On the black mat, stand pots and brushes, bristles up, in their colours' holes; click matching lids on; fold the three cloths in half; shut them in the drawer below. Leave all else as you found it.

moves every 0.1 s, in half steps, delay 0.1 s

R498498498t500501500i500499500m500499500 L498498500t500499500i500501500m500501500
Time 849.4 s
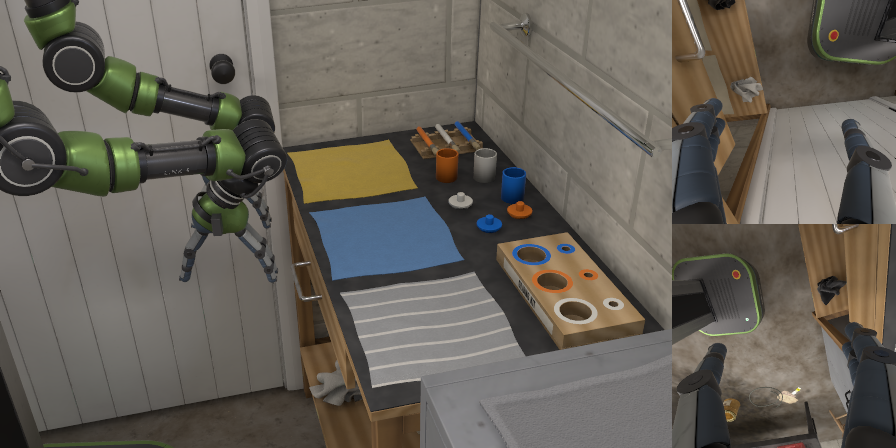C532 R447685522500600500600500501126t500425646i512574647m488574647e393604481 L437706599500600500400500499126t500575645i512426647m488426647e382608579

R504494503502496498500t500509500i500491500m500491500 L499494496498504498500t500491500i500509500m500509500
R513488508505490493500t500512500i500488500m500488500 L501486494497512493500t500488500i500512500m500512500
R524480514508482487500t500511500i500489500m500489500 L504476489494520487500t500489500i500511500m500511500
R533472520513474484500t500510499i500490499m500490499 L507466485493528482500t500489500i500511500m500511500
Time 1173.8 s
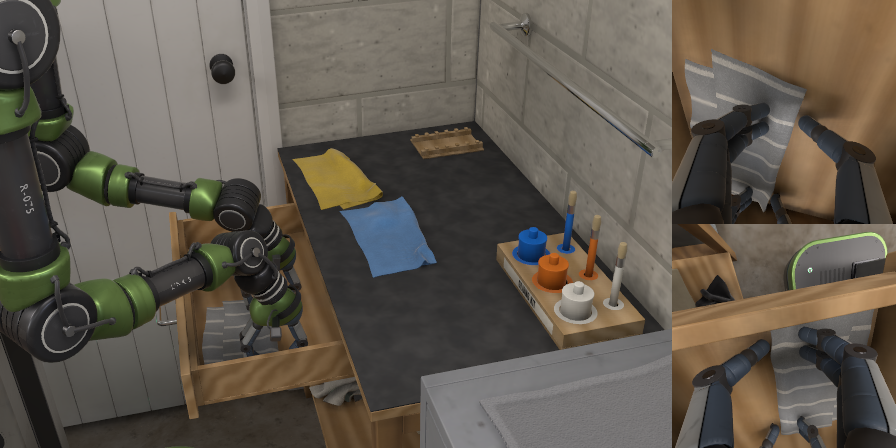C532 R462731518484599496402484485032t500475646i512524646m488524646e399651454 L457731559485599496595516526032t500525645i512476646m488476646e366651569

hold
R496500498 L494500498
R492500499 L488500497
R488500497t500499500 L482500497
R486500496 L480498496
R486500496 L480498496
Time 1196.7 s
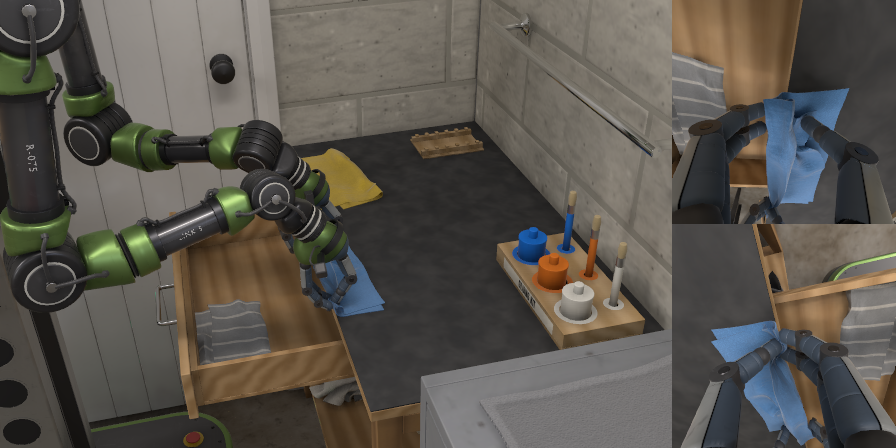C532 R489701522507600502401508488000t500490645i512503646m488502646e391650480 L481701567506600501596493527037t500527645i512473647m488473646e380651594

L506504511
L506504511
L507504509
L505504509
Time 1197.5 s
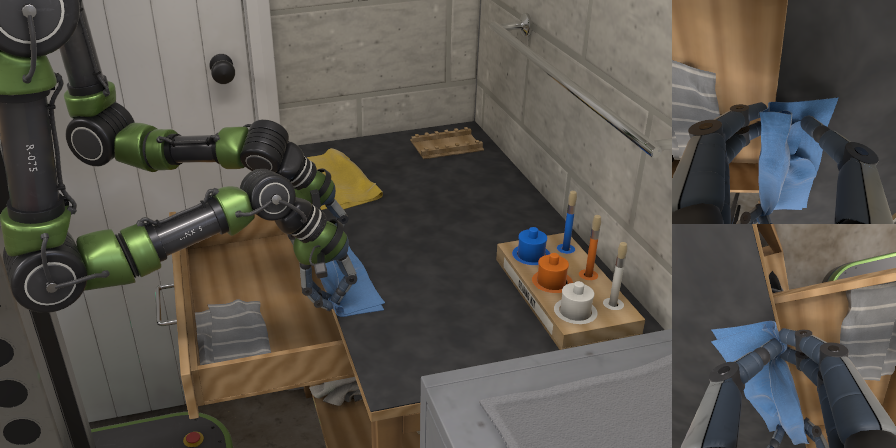C532 R489701522507600502401508488000t500490645i512503646m488502646e391650480 L483703570506600501596494527037t500527645i512473647m488473646e381651593

hold
L500504504
hold
L497504501m500501500
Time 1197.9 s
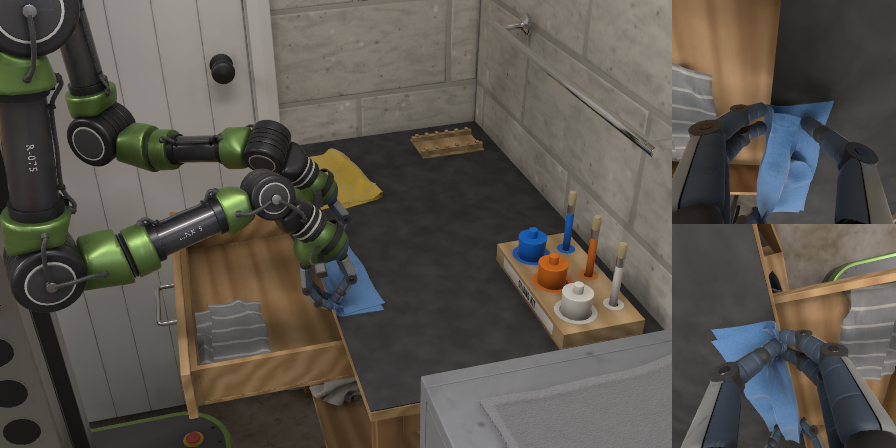C532 R489701522507600502401508488000t500490645i512503646m488502646e391650480 L484704571507600501596493527037t500527645i512473647m488473646e382651593

hold
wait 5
L497494501m500501501
L500486500
L500482494498498504500
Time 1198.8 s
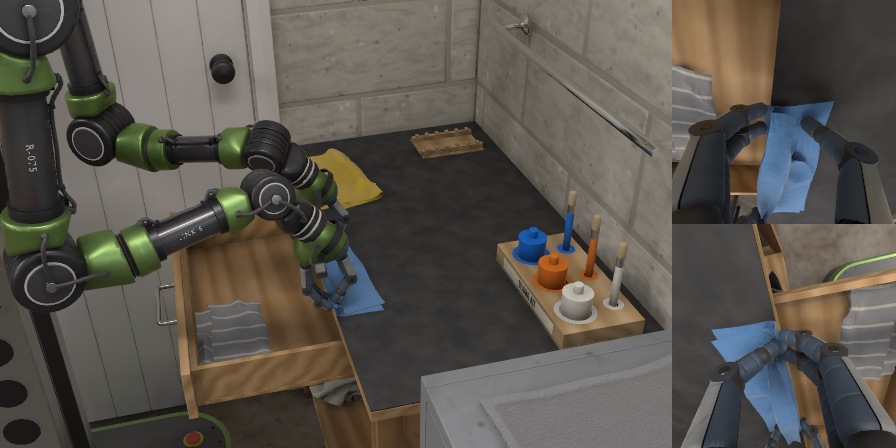C532 R489701522507600502401507488000t500490645i512503646m488502646e391650480 L484703571507600501596493527037t500527645i512473647m488474647e382651593

L502482486500500506500
L498488480498500510500m500500499
L495496476500500511500
L493502480
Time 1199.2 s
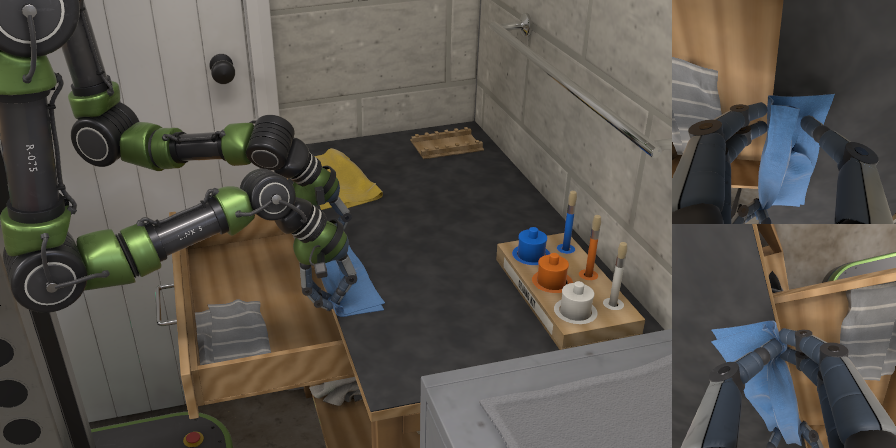C532 R489701522507600502401508488000t500490645i512503646m488502646e391650480 L484701569503600500596497528036t500527645i512473647m488474647e384651592

L493506486
L494506493499500502500
hold
hold
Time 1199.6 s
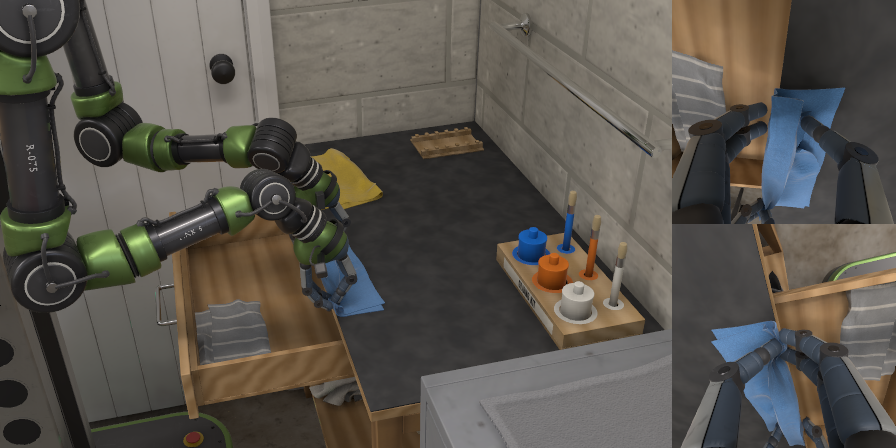C532 R489701522507600502401508488000t500490645i512503646m488502646e391650480 L483702567500600501596500528036t500527645i512473647m488474646e386651592

hold
L498498499
L499500497
hold
L499502497
L498504499
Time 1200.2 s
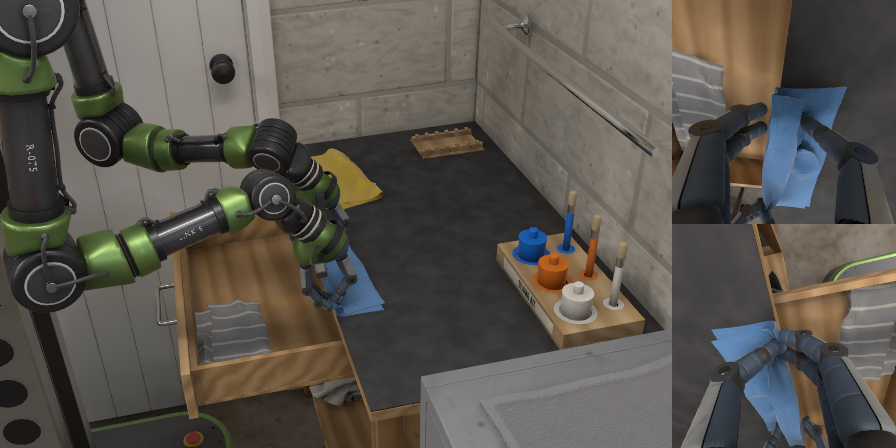C532 R489701522507600502401508488000t500490645i512503646m488502646e391650480 L483702566500600500596500528036t500527645i512473647m488474646e386651592

hold
L497504501
hold
L498504499
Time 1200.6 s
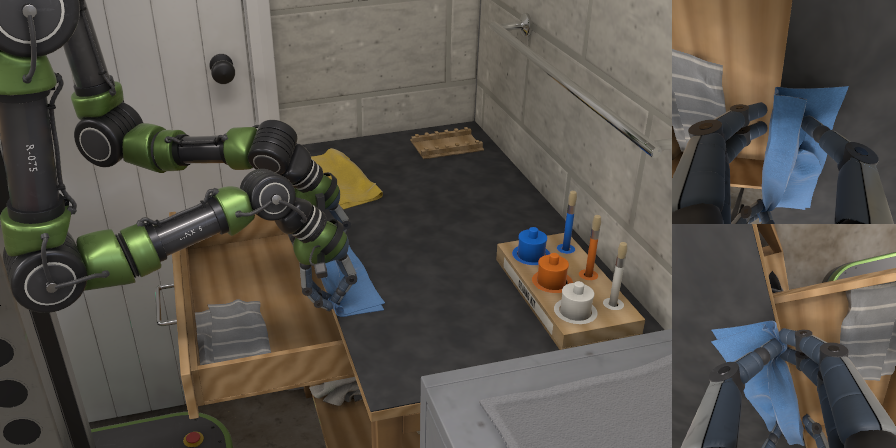C532 R489701522507600502401508488000t500490645i512503646m488502646e391650480 L483703566500600500596500528036t500527645i512473647m488474646e386651592

hold
hold
L497502501
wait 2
L498502504t500510500i500492500m500491500
L499502508t500517500i500487500m500487500
L502502512t500519500
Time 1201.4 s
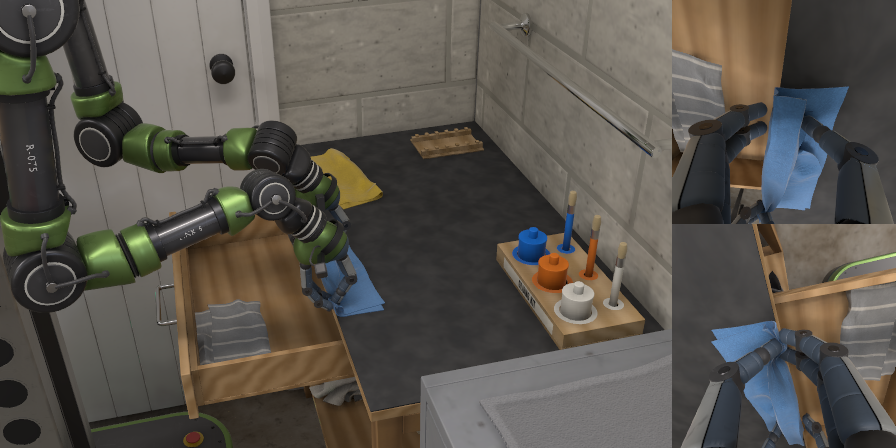C532 R489701522507600502401507488000t500490645i512503646m488502646e391650480 L484703566500600500596500528038t500528645i512472647m488473646e386651592

L503502514t500516500i500493500
L504502517t500511500
L504502517
L502502516t500503500
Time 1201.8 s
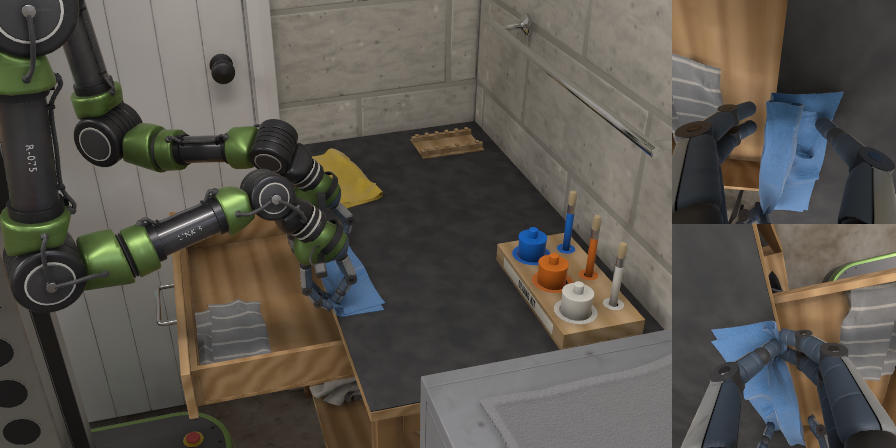C532 R489701522507600502401508488000t500490645i512503646m488502646e391650480 L484703568500600500596500527068t500546645i512461647m488462646e386651592

L502502516t500501500
L502502516t500498500
L501502518t500497500
L501502518t500495501
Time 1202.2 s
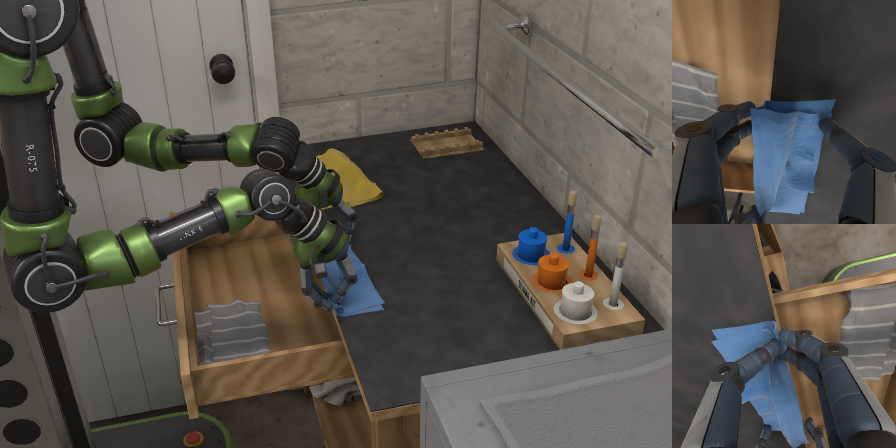C532 R489701522507600502401508488000t500490645i512503646m488502646e391650480 L485703571500600500596500527069t500548645i512461647m488462646e386651592

L502502516t500498501i500502500m500502500
L501502513t500492500i500507499m500507500
Lt500486499i500511499m500511499
Lt500485498i500511498m500511498
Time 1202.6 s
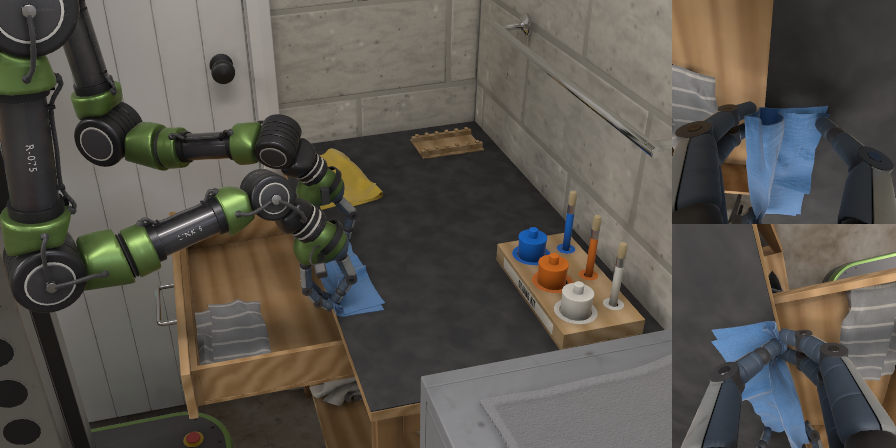C532 R489701522507600502401508488000t500490645i512503646m488502646e391650480 L486703573501600500596499527061t500543645i512465646m488465646e386651592

Lt500489499i500507499m500508499
Li500505500m500505500
hold
Lt500499501
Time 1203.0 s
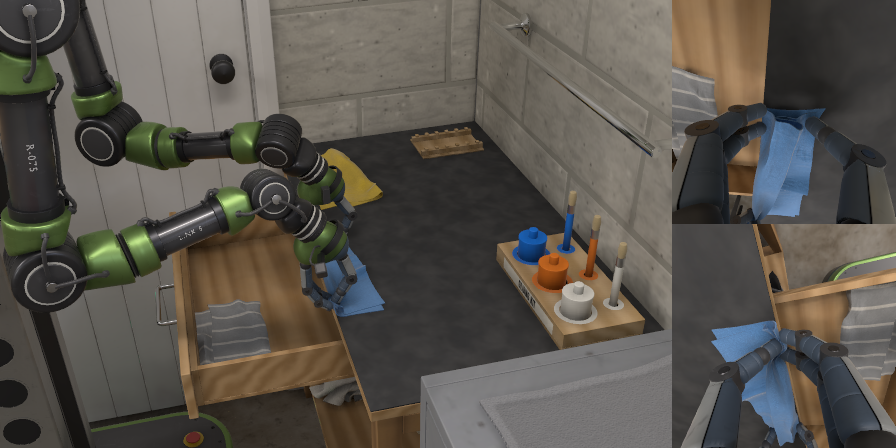C532 R489701522507600502401508488000t500490645i512503646m488502646e391650480 L486703574501600500596499528040t500532644i512475645m488474645e386651592

Li500501501m500501501
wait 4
L497496501
L497488501t500501500i500497500m500498500
L499486493t500502500i500494500m500494500
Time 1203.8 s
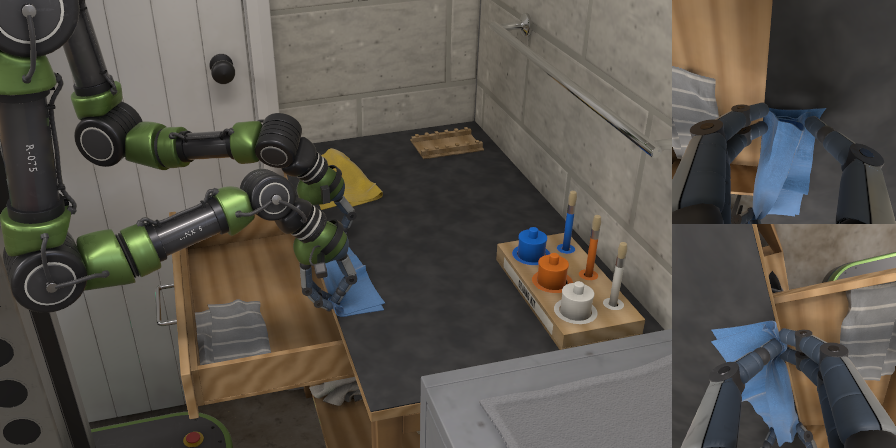C532 R489701522507600502401507488000t500490645i512503646m488502646e391650480 L486703574500600500596500528040t500532645i512475646m488475646e386651592

L502486486i500492500m500492500
L502490479
L503496477
L502500479
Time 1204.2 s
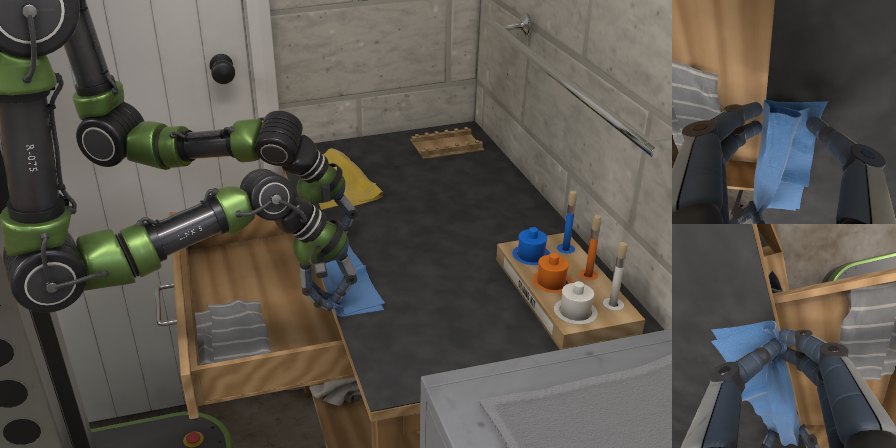C532 R489701522507600502401508488000t500490645i512503646m488502646e391650480 L486701571500600500596500528049t500534645i512468646m488468646e387651592

L502500486
L499500491
hold
hold
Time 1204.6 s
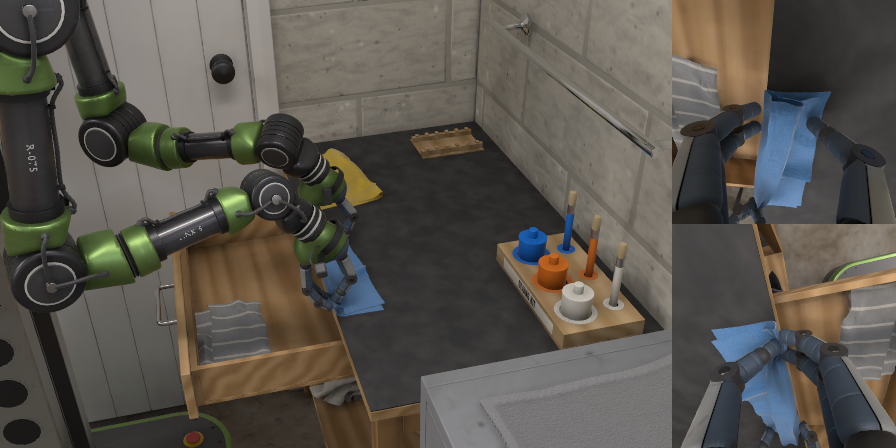C532 R489701522507600502401508488000t500490645i512503646m488502646e391650480 L487701569500600500596500528050t500534645i512467646m488467646e388651591

hold
L497504501t500496500i500504500m500504500
L497508501i500505500m500505500
L497508501t500496500
Lt500496500i500505500m500505500
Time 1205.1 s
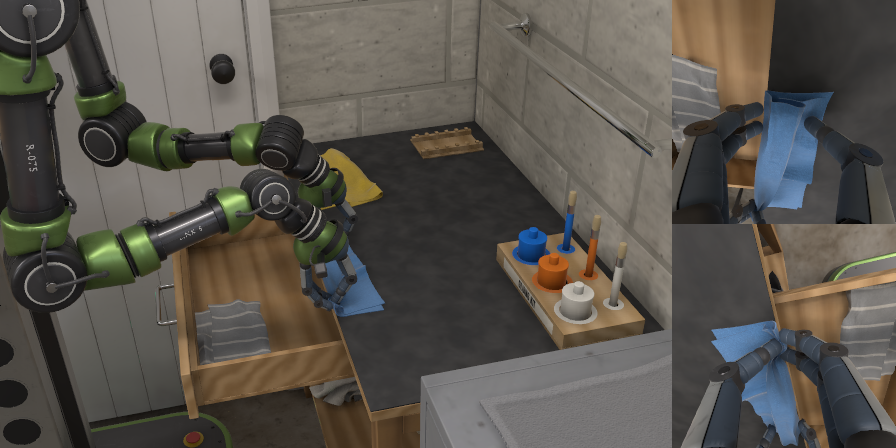C532 R489701522507600502401508488000t500490645i512503646m488502646e391650480 L486702569500600500596500528044t500531645i512470646m488470646e388651591

L496500500t500496500i500505500m500505500
L492500499t500496500
L490500498t500496500i500505500m500505500
L490498498t500496500i500504500m500505500
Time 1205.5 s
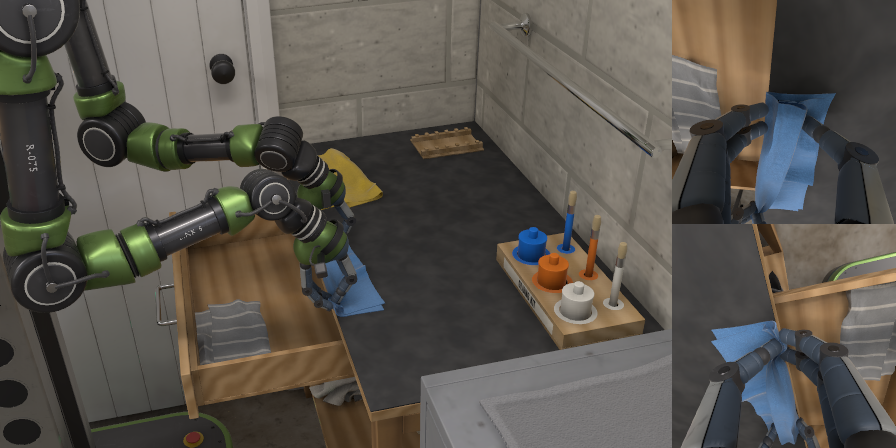C532 R489701522507600502401508488000t500490645i512503646m488502646e391650480 L486703569500600500596500528034t500526645i512475646m488475646e387651591

L490498498t500496500i500504500
L490498498t500496500i500504500m500505500
L490498498t500496500i500504500m500504500
L490498498t500496500i500504500m500504500
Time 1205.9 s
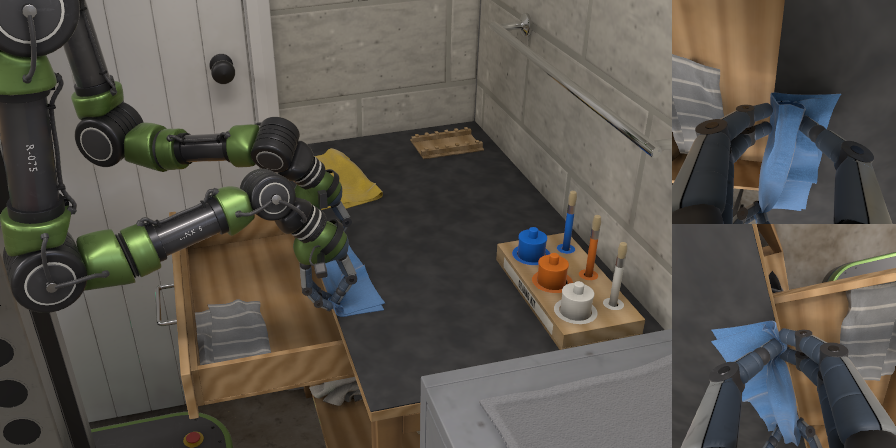C532 R489701522507600502401508488000t500490645i512503646m488502646e391650480 L484703568500600500596500528023t500521645i512480646m488481646e386651592

L490496498t500496500i500504500m500505500
L490496498t500496500i500504500
L490496498t500496500i500504500m500505500
L489498500t500496500i500505500m500505500
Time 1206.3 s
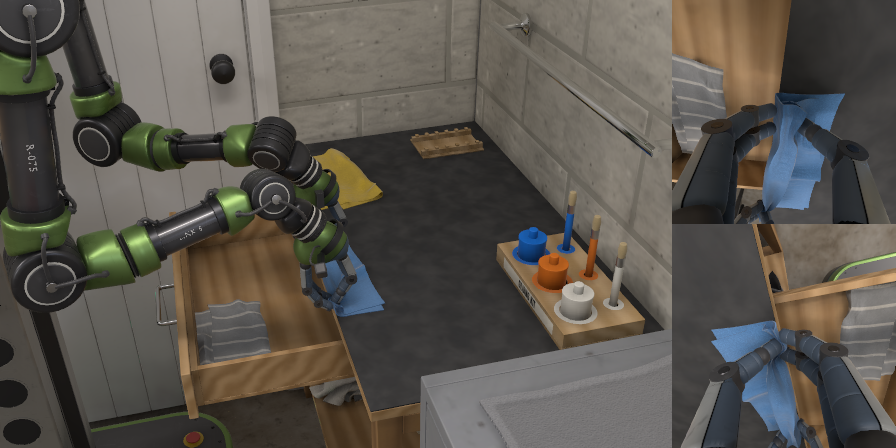C532 R489701522507600502401508488000t500490645i512503646m488502646e391650480 L483702568500600500596500528015t500517645i512485646m488486647e385651592

L489498500t500496500i500505500m500505500
Lt500496500i500505500m500505500
Lt500496500i500505500m500505500
Lt500495500i500505500m500505500
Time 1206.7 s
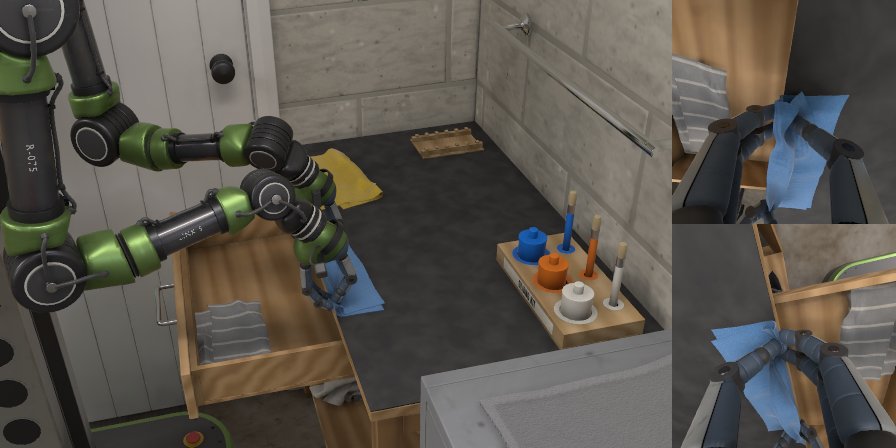C532 R489701522507600502401508488000t500490645i512503646m488502646e391650480 L482702568500600500596500528007t500514645i512489647m488490647e384651592

L498498499t500495500i500506500m500506500
Lt500494500i500506500m500506500
Lt500498499i500507499m500507499
Lt500499499i500508499m500507499
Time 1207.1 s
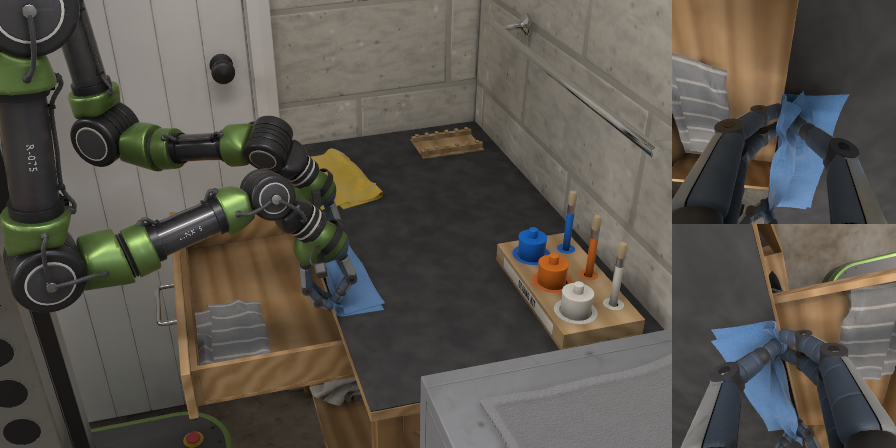C532 R489701522507600502401508488000t500490645i512503646m488502646e391650480 L482702568500600500596500528002t500512647i512492648m488494648e384651592

Lt500491496i500508496m500508496
Lt500480491i500515492m500514492
Lt500470484i500521488m500521488
Lt500469482i500523487m500522487
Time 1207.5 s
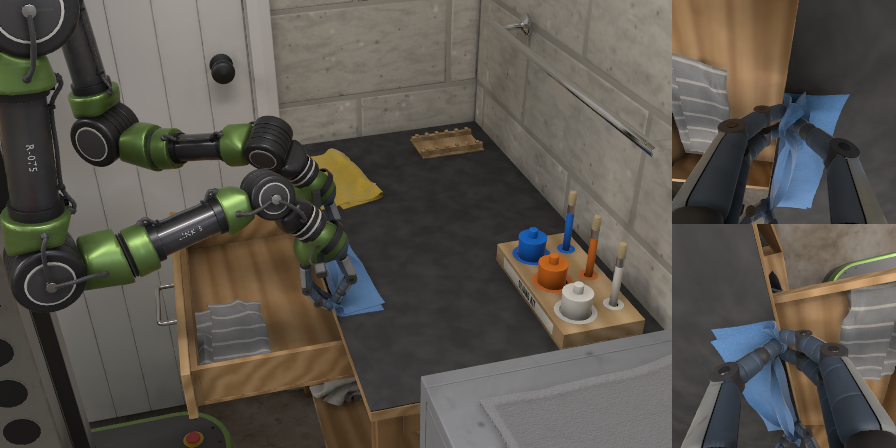C532 R489701522507600502401508488000t500490645i512503646m488502646e391650480 L482702568500600500596500528000t500511646i512495647m488496647e384651592

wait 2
Lt500471483
R502494501 L500494500499500497500
R507482503500498500500 L506482502500502494500
R516464504499498497500 L514466504503502488500
R523448507499496497500 L522448505504502484500
R529440508500496496500 L526438506503502482500
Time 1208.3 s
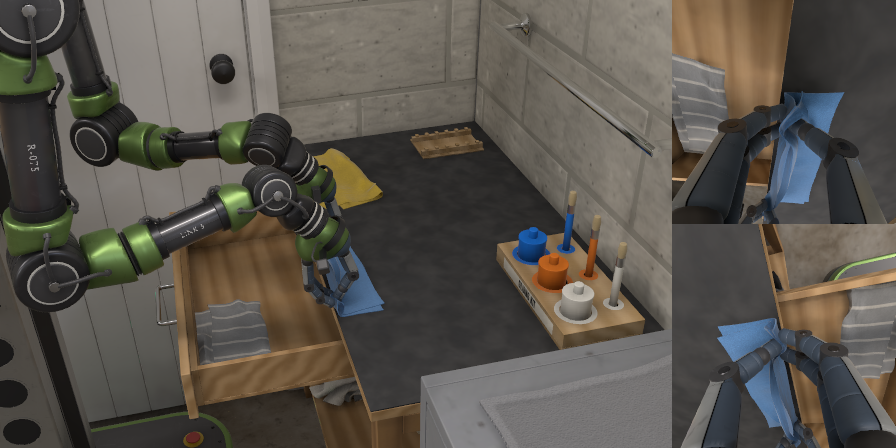C532 R491697523508600501401508487000t500490645i512503646m488502646e393651481 L483698568504600501596496527000t500511646i512495647m488496647e383651593

R533434510502496496500 L530434506504502480500
R537436509501496498500 L534436508503502482500
R544440510 L540438508504502486500
R547444511 L547442511
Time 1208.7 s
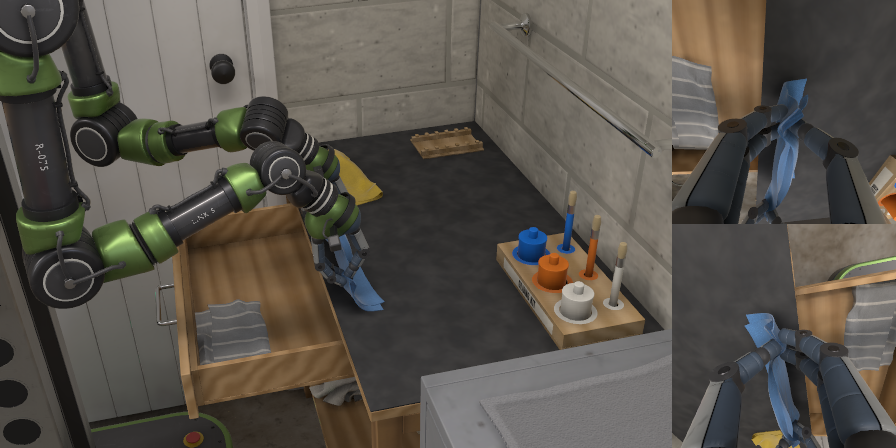C532 R496688524510600502402510485000t500490645i512503646m488502646e397651483 L488689569514599503596486526000t500510645i512496647m488496647e384651592

R551448513 L551446513
R555452514 L555452514
R557456513 L557456513
R562464513499500497500 L561464515
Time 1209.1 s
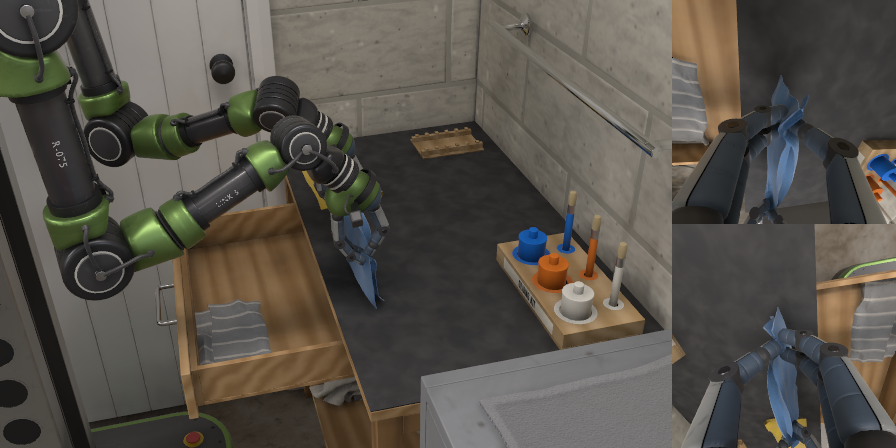C532 R506678527509600502402509485000t500490645i512503646m488502646e410651490 L498679572517599504595483525000t500510645i512496647m488496647e394650590

R565474515 L565474516
R567484515 L567484515
R568490518 L569490516
R571494517 L571494517
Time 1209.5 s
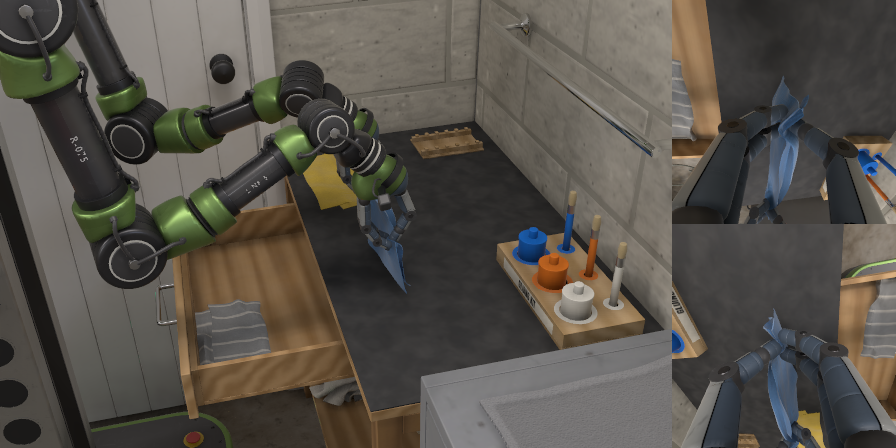C532 R518674529510599502402510485000t500490645i512503646m488502646e421650494 L510675574517599504595483525000t500510645i512496647m488496647e405648588

R571496517 L571496517
R567500515 L567500515
R559504514 L561504515
R547506511 L549504512
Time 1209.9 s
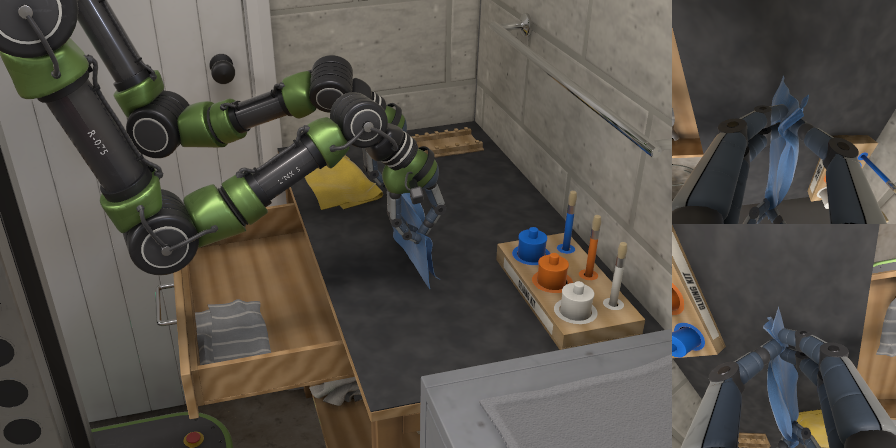C532 R529674532510599502402510485000t500490645i512503646m488502646e430647497 L521674577516599504595483525000t500510645i512496647m488496647e413645587

R534504508 L535504508
R524502506 L522502505
R514502504 L514500504
R507500503 L507500503
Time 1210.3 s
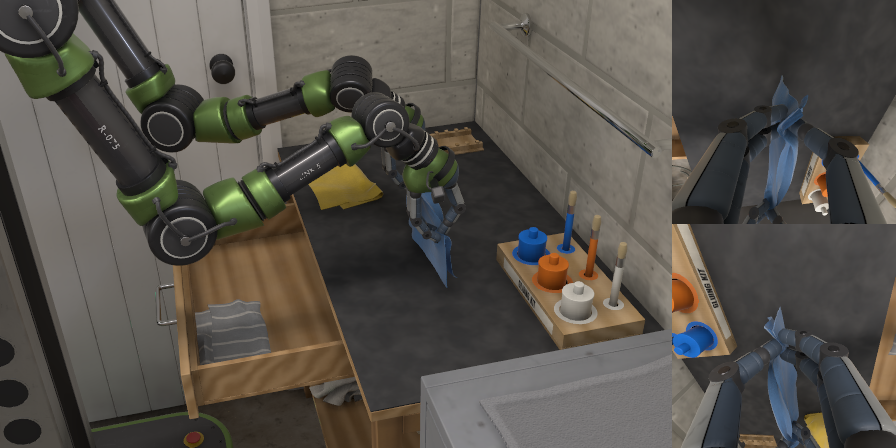C532 R536675533510599502402510485000t500490645i512503646m488502646e435645499 L528675578517599504595483525000t500510645i512496647m488496647e419642587

hold
hold
hold
hold
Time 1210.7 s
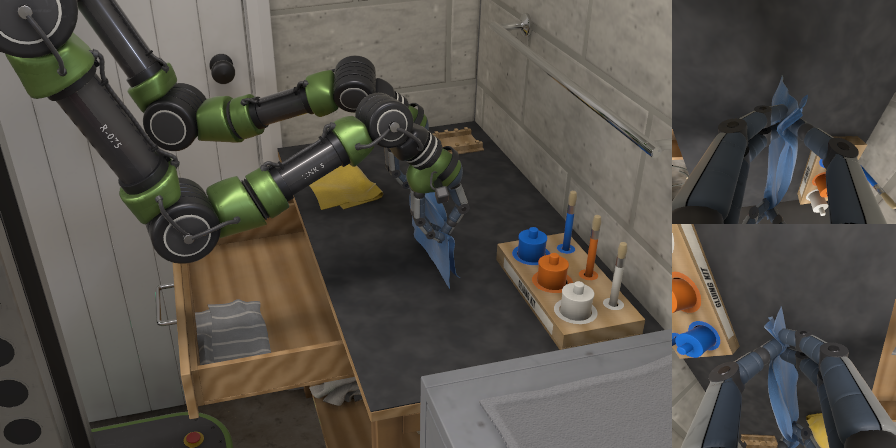C532 R537675534510599502402510485000t500490645i512503646m488502646e436645500 L530676579517599504595483525000t500510645i512496647m488496647e420642587

hold
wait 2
R498510499502500501500 L496510500
R496520498 L496522500
R491536496 L490536498
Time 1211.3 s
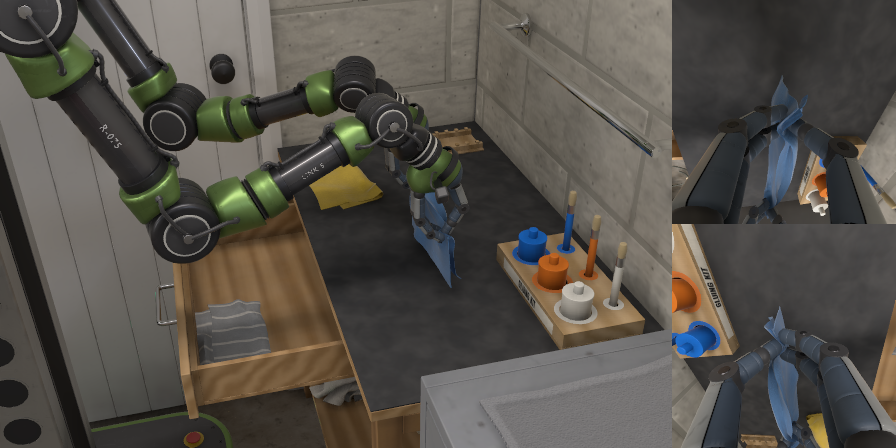C532 R537676534510599502402510485000t500490645i512503646m488502646e436645499 L529676579517598504595483525000t500510645i512496647m488496647e419642587

R484544496 L484544497
R479548493 L478548495501500498500
R473548493 L472548495
R466546492 L468546493
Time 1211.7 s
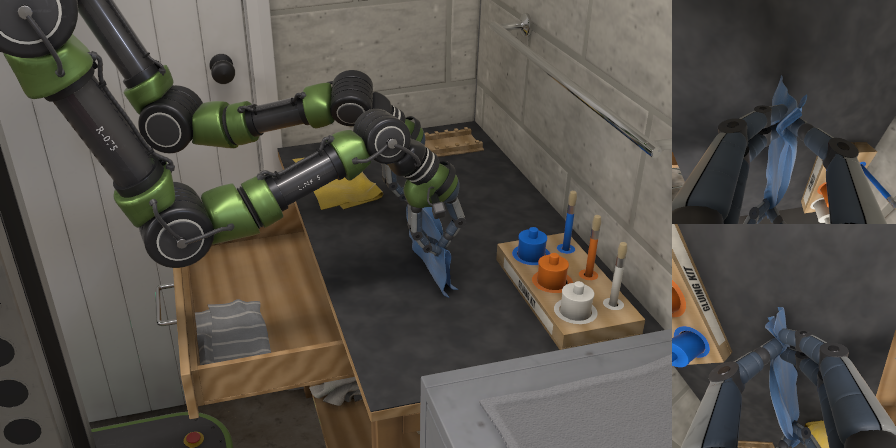C532 R535684533510599502402510485000t500490645i512503646m488502646e432647498 L527684578517598504595482525000t500510645i512496647m488496647e416644587

R464544493 L464546493
R462540493 L462542493
R460538492 L458540491
R456536490 L456536490
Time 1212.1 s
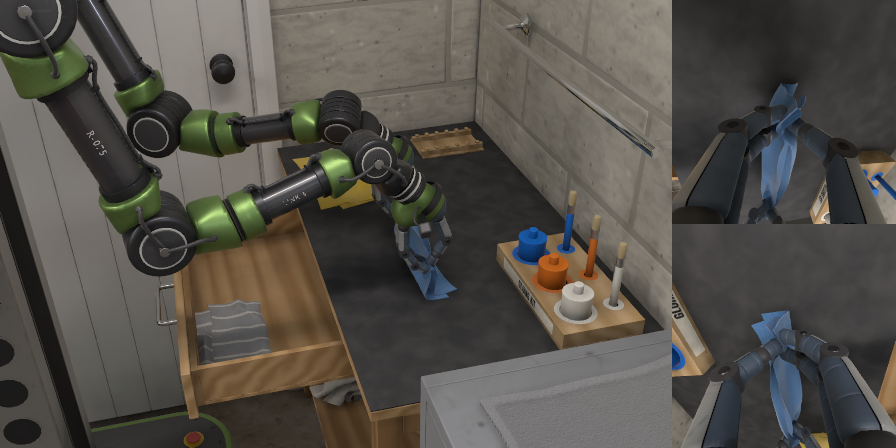C532 R529692532510599503402510485000t500490645i512503646m488502646e425649495 L521692577517598504595482525000t500510645i512496647m488496647e409646588

R453536489 L455534489
R452532491 L452532491
R452528491 L452528491
R455524489 L454526491
